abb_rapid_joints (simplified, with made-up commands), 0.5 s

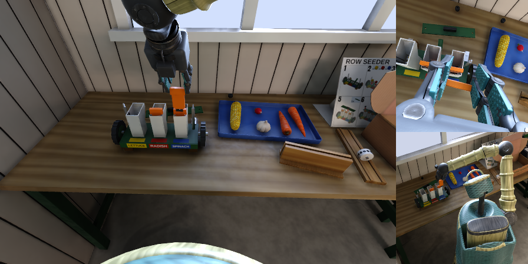R joints 145 7 78 112 107 65 87, 518 251 276, 51 15 -85, 28 -96 0, 41. Torso joints 419. Base. Camera 128 32 494, 69 28 -67, 38 -93 0
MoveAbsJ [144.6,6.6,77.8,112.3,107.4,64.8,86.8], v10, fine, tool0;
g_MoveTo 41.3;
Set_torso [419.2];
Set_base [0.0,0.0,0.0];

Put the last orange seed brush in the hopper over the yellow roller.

MoveAbsJ [143.2,-7.2,80.4,99.6,107.9,64.3,86.1], v300, fine, tool0;
g_MoveTo 31.6;
Set_base [-0.1,0.0,0.0];
